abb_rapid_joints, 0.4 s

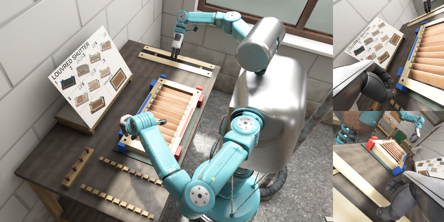R joints 97 55 -99 58 132 -80 -95, 543 -382 55, 0 0 -100, -2 100 0, 49, tips 15 14 124, 21 79 126, 4 79 125. L joints 89 78 -66 117 87 -65 9, 491 320 173, 0 1 -100, -87 50 0, 13, tips 15 -33 124, 21 -60 125, 4 -61 125. Torso joints 232. Base. Camera 189 851 1040, 19 -62 -76, -93 -37 7
T_ROB_R: MoveAbsJ [97.5,54.7,-99.2,57.8,132.2,-80.0,-95.4], vmax, fine, tool0;
T_ROB_R: g_MoveTo 49.3;
T_ROB_R: Set_thumb [15.4,14.5,124.2];
T_ROB_R: Set_index [21.3,78.7,125.7];
T_ROB_R: Set_middle [4.4,78.9,125.4];
T_ROB_L: MoveAbsJ [88.7,78.4,-66.3,117.1,87.0,-64.9,9.3], vmax, fine, tool0;
T_ROB_L: g_MoveTo 12.5;
T_ROB_L: Set_thumb [15.1,-32.9,123.9];
T_ROB_L: Set_index [21.4,-60.3,125.3];
T_ROB_L: Set_middle [4.2,-60.5,125.2];
Set_torso [232.2];
Set_base [0.0,0.0,0.0];

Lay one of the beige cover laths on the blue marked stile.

T_ROB_R: MoveAbsJ [95.1,51.2,-96.6,39.2,132.3,-89.7,-106.2], vmax, fine, tool0;
T_ROB_R: g_MoveTo 49.9;
T_ROB_R: Set_thumb [15.5,14.1,124.2];
T_ROB_R: Set_index [21.3,78.2,125.7];
T_ROB_R: Set_middle [4.4,78.5,125.3];
T_ROB_L: g_MoveTo 12.1;
T_ROB_L: Set_thumb [15.3,-33.5,124.3];
T_ROB_L: Set_index [21.4,-60.4,125.3];
T_ROB_L: Set_middle [4.2,-60.6,125.2];
Set_base [0.0,-0.2,0.0];
